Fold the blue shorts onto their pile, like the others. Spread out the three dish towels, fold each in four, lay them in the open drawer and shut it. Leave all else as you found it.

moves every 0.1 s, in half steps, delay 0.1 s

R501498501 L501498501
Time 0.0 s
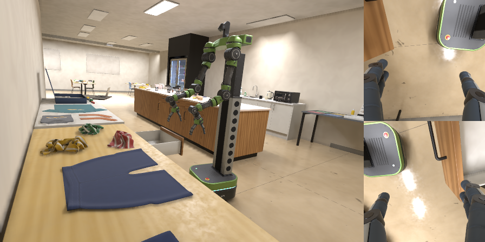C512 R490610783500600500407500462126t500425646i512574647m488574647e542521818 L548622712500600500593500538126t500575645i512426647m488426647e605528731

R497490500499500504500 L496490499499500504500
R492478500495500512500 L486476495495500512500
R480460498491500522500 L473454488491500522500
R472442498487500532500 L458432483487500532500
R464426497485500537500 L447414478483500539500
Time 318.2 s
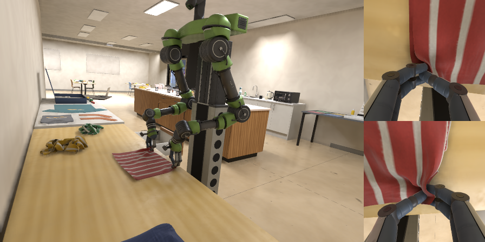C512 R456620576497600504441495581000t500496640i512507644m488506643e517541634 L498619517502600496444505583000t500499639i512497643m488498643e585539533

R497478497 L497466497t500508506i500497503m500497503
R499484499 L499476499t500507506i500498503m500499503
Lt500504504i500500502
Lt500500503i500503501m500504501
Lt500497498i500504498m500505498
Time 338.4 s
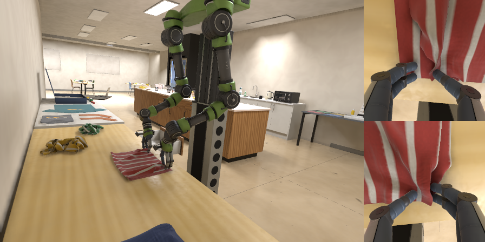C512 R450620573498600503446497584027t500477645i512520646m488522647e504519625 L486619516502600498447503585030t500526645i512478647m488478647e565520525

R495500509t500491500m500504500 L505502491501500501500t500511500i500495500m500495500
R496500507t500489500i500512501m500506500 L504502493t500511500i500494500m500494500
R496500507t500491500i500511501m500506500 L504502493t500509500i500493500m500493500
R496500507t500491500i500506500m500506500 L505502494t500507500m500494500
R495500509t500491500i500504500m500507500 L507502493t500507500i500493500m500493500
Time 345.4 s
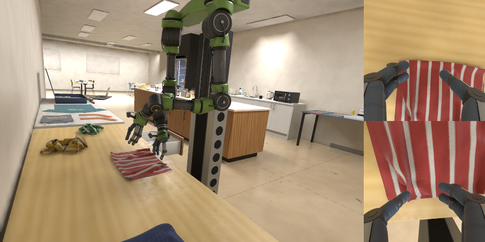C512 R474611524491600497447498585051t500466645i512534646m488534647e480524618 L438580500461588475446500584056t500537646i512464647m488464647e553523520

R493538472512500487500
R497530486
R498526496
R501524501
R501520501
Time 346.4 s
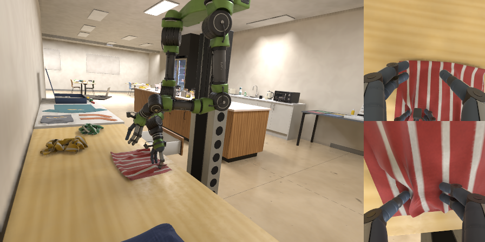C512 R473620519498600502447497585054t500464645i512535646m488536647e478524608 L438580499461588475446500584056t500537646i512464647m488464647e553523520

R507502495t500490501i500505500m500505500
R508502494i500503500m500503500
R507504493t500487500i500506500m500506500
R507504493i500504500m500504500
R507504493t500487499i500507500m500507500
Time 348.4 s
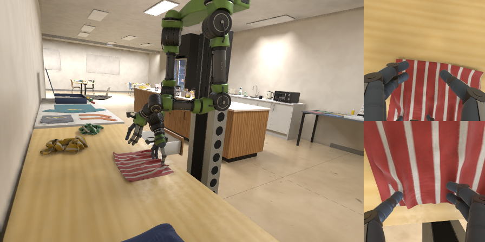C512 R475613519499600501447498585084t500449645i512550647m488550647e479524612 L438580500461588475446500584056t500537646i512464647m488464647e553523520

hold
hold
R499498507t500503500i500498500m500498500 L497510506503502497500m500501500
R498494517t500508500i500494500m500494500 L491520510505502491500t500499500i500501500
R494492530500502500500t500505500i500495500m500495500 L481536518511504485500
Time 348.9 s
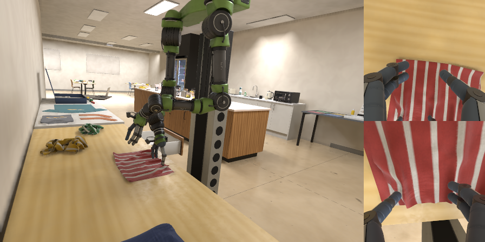C512 R475613519498600501447498585085t500449645i512550647m488551647e479524612 L438580499461589475447500585055t500537646i512464647m488464647e553523520

R493490540500504500500t500506500i500495500m500495500 L474548525515504478500
R491488546t500504500i500495500m500495500 L469556528517504472500t500496499i500503499m500503499
R489488550500504500500t500505500i500495500m500495500 L467560530519504471500t500499500i500501500m500501500
R489490547500504500500t500505500i500495500m500495500 L470562530516504471500t500496500i500503500m500503500
R489492542500504500500t500505500i500495500m500495500 L471564528516504474500t500500501i500501500m500500501
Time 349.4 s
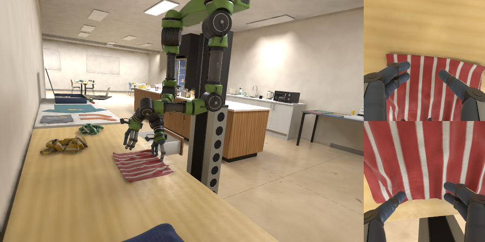C512 R473611527499600501448498586067t500458645i512542647m488542647e481523621 L433591504475596485449500586051t500534645i512466647m488466646e537524516

R490498537t500504500i500495500m500495500 L476564527513502474500i500501500
R489502533501502501500t500505500 L480564525512502475500t500501500m500500501
R490506532501502501500t500514498i500490499m500490499 L481566523512502475500m500501500
R488506527t500501500i500499500m500499500 L483564522512502478500
R491506524500502500500t500507499i500493499m500493499 L485556519509502481500
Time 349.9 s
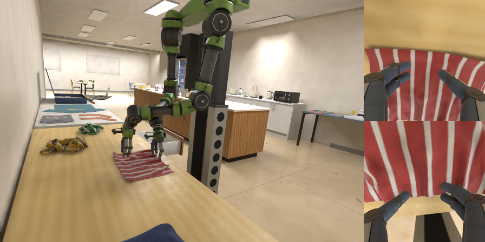C512 R471611533498600502450498587052t500467645i512535646m488535646e483523625 L429603509491599493450502587050t500534646i512467647m488466647e524523513

R492504520500502500500t500496501i500500501m500500501 L489544515508500486500
L493526510
hold
Ri500501500
hold
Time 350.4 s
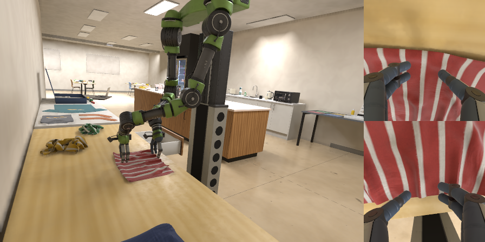C512 R470611537499600502451498587050t500466645i512533647m488533647e484522628 L426611512501600498451502587050t500534646i512467647m488467647e513521512

hold
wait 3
L504498501
hold
hold
hold
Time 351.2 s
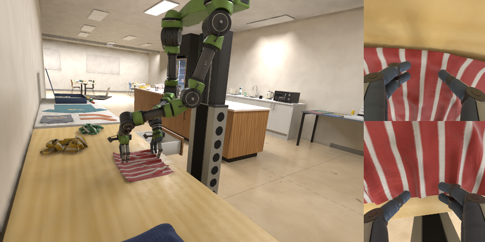C512 R470611537499600502451498587050t500466645i512533647m488533647e484522628 L427611512501600498451502587050t500534646i512467647m488467647e513521512

hold
R501510501 L501510501
R501522501 L501522501
R501534501 L501534501
R500538500 L501538501
R501536499 L501536499
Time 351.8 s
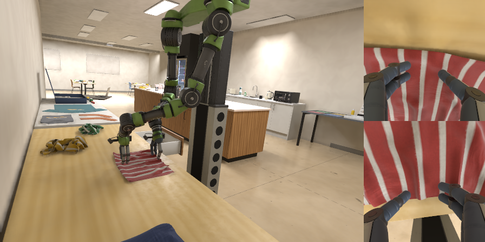C512 R470614537498600502451497587050t500466645i512533647m488533647e484522627 L427614512501600498451502587050t500534646i512467647m488467647e512520511

R501530501 L503530500
R501522501 L501520499
R501514501 L501514501
R503508500 L501508501
Rm500500499
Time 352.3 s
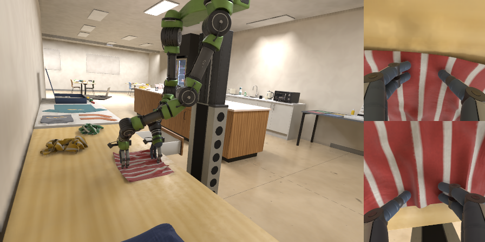C512 R469620537499600502451498587050t500467645i512533647m488533647e483523624 L427620512501600498451502587050t500534645i512467647m488467647e508519511

hold
L503502500
Rt500498501m500499500 Lt500501500
hold
Rt500500501i500498500m500497500 L503502500499500499500t500500501m500501499
Rt500505500i500495499m500496500 Lt500495499i500504499m500505499
Rt500511498i500490498m500492499 Lt500488497i500509498m500509498
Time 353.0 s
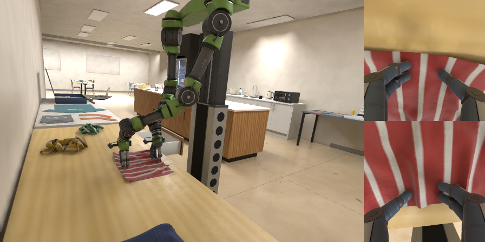C512 R470620537499600501451498587047t500468645i512532647m488532646e483523624 L427620512500600498451502587047t500533645i512468646m488469646e508519511

Rt500520494i500485496m500485497 Lt500479494i500516496m500516496
Rt500523492i500482495m500482495 Lt500475492i500520495m500520495
Rt500515495i500488497m500486497 Lt500483495i500515497
R501500501501500501500t500505500i500494500m500493500 Lt500493498i500508499m500508499
Rt500496503i500501502m500501502 Lt500503503i500499502m500499502
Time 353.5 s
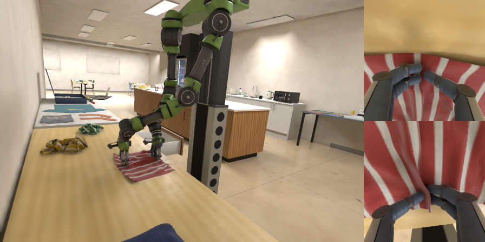C512 R470621537499600502451498587006t500491638i512513642m488515643e483523624 L427620512501600498451502587001t500507638i512489642m488489641e507519511

Rt500489505i500507503m500506503 L501498501499502499500t500512506i500492504m500491504
Rt500486505i500510503m500509503 Lt500517507i500488504m500488504
Rt500490505i500506503m500507503 Lt500512505i500492503m500492503
R501502501501500501500t500492503m500506502
Rt500495502m500503501 Lt500503501
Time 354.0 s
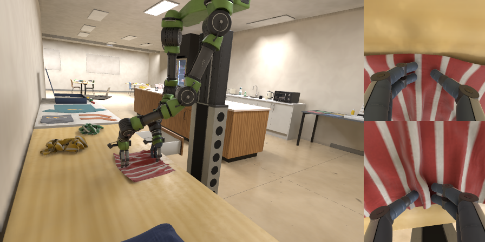C512 R470620537498600502451497587023t500481644i512521646m488520646e483523624 L427620512501600497452503587024t500520645i512479646m488479646e507519511

R501504501t500504499i500495498m500496499 Lt500496499i500504499m500504499
Rt500511497i500490497m500490498 L503502500499500499500t500490497i500509498m500508498
Rt500518492i500485494m500484495 Lt500483493i500515495m500514495
R501502501501500501500t500521490i500483493m500482493 Lt500478490i500519493m500518493
Rt500514493i500488496m500486495 L501498501
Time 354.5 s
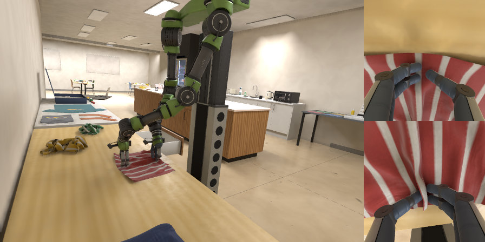C512 R469620537498600503451496587000t500493640i512510643m488510643e483523624 L427620512502600497452504587001t500508640i512490643m488489643e507519511

R501500501501500501500t500511496m500489496 L501498501497500500500t500492498i500508498m500509498
R501500501501500501500t500511495i500490497 Lt500496500i500504499m500505499
Rt500512495m500489496 Lt500498501i500503500m500503500
R503500500501500501500t500510496i500491497m500490496 Lt500501502i500501501m500501501
Rt500508497i500492497m500491497 Lt500503503i500499502m500499502
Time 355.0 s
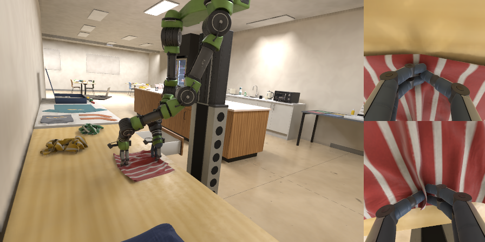C512 R469620537497600504451495587000t500493641i512510644m488509644e482523624 L427620512502600495452505587000t500502640i512495643m488494643e507519511

Rt500507498i500493498m500492498 Lt500504503m500499502
R501502501t500509496i500491497m500491496 Lt500505505i500499503m500498503
Rt500516492i500485494m500485493 Lt500502504i500501502m500501502
Rt500518490i500484493m500483492 L501500501t500500502i500502501m500502501
Lt500497501i500504500m500504500
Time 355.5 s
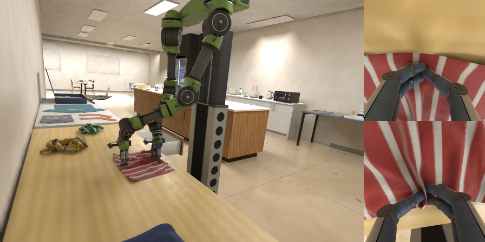C512 R469620537497600504451495587000t500493641i512509644m488509645e482523623 L427620512502600495452505587000t500505645i512494647m488494647e507519511

Ri500484493 Lt500496500i500505500m500505500
R501504501 Li500505500m500505500
Lt500496498i500505498m500504498
Lt500485491i500513493m500513493
Lt500475485i500521489m500520489
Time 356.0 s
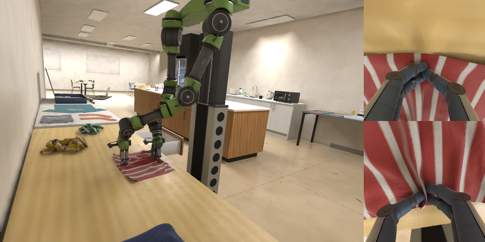C512 R469620537497600504451495587000t500493641i512509644m488509645e482523623 L427620512502600495452505587000t500503645i512497647m488496646e507519511

Lt500473483i500522487m500522488
Lt500476484i500521488
hold
L503502500m500519489
hold
hold
hold
L501502501
Lt500479486
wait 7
R501500501 L503496503t500480487i500518490m500517490
R501494501 L504492501t500489494i500510495m500510495
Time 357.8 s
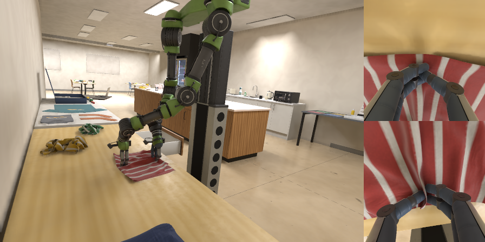C512 R469620537497600504451495587000t500493641i512509644m488509645e482523623 L427620512502600495452505587000t500498643i512500645m488499645e507519511

R501484501 L506482503t500507501i500495500m500495500
R501474501 L506474503t500509502i500494501m500494501
R501468501 L506468503t500516502i500487501m500487501
R501466501 L507468504t500509502i500494501m500494501
R500468500 L507472504t500513502i500488501m500489501
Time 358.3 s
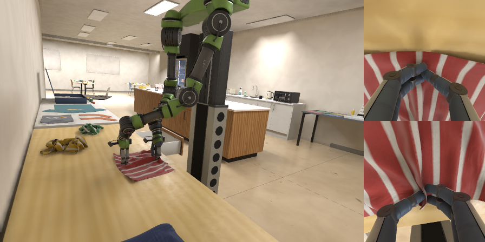C512 R469617537497600504451495587000t500493641i512509644m488509645e483523625 L427616512502600496452505587002t500510645i512491646m488491646e511520512

R500470500499500499500 L507476504t500505500i500495500m500496500
R499472499 L509480505t500511500i500489500m500489500
R499472499497500497500 L509480505501500501500t500503500i500497500m500496500
R497472497497500497500 L510480504t500510500i500490500m500490500
R499472499497500497500 L512482505t500504500i500496500m500496500
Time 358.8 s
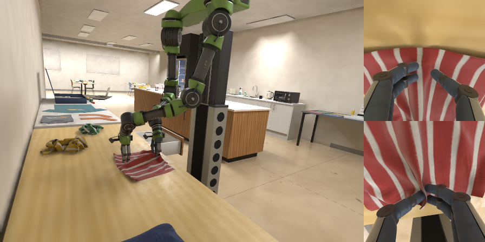C512 R469611537498600504451496587000t500493641i512509644m488509645e484522627 L428612513502600496452505587023t500521645i512481647m488481646e514521512

R499472499496500499500 L512482505503500500500t500510500i500489500m500489500
R500474500496500499500 L512482505t500503500i500496500m500496500
R499478499 L510484504t500508500i500492500m500492500
R500482500497500497500 L507488504501500501500t500505500
R500488500499500499500 L506492503
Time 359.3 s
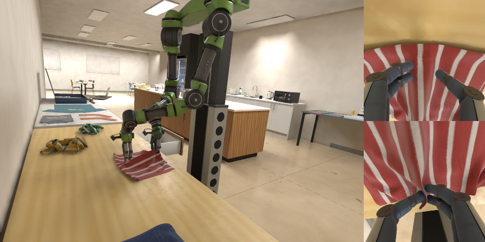C512 R468606536499600501451499587000t500493641i512509644m488509645e485522629 L430609514502600497452503587044t500531645i512470647m488470647e518522513

hold
hold
hold
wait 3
L500508497500498500500t500502500i500498500m500498500
L498518496t500504500i500496500m500496500
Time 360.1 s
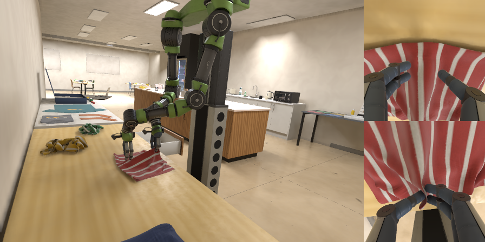C512 R468605536500600500451499587000t500493641i512509644m488509645e485522629 L431608514501600498451503587050t500534645i512467647m488467647e519522513

L497532492500496500500t500504500m500496500
L497540492
L498538493501498501500
L501532496
L500524497
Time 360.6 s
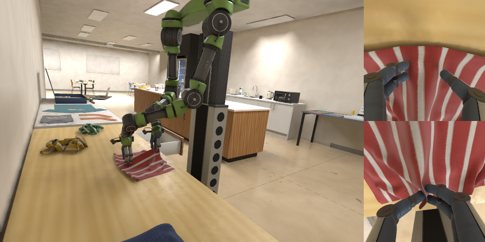C512 R468605536500600500451499587000t500493641i512509644m488509645e485522629 L430614513501600498450502587057t500538645i512464647m488464647e515521512

L503520500
L501520501
L501518501
L501516501
L500512500
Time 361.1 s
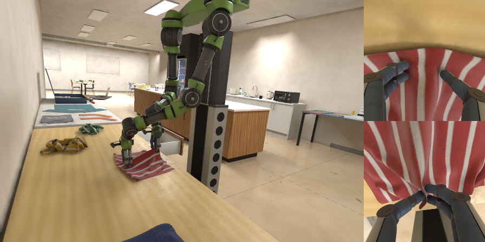C512 R468605536500600500451499587000t500493641i512509644m488509645e485522629 L430619513501600498450502587057t500538645i512464647m488463647e513521512

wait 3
Li500499500
hold
Lm500499500
Lt500499500i500501500m500501500
Lt500494499i500504499m500504499
Lt500488498i500509499m500509499
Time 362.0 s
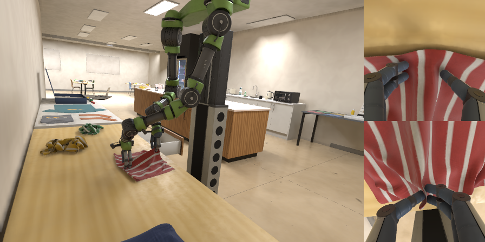C512 R468605536500600500451499587000t500493641i512509644m488509645e485522629 L430620513501600498450502587055t500537645i512464647m488464646e512520511

Lt500480495i500516497m500516497
Lt500477493i500519496m500519496
Lt500485496i500514497m500514497
Lt500495500i500507500m500507500
L501500501499500499500t500504503i500499501m500499501
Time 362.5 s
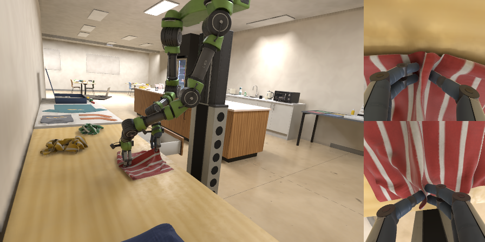C512 R468605536500600500451499587000t500493641i512509644m488509645e485522629 L430620513501600498450502587012t500513639i512484643m488483643e512520511

Lt500511505i500493503m500493503
Lt500514505i500489503m500489503
Lt500509503i500493502m500493502
Lt500505501i500495501m500495501
Lt500501501i500499501m500498501
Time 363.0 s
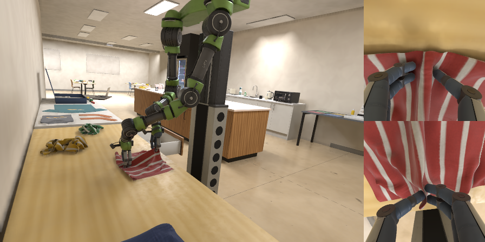C512 R468605536500600500451499587000t500493641i512509644m488509645e485522629 L430620513501600498450503586033t500525645i512475646m488475646e511520511

Lt500496500i500503500m500503500
Lt500489497i500508498m500508498
Lt500481493i500515496m500515496
L503500500497500500500t500477490i500519494m500519494
Lt500484493
Lt500493498i500509497m500508498
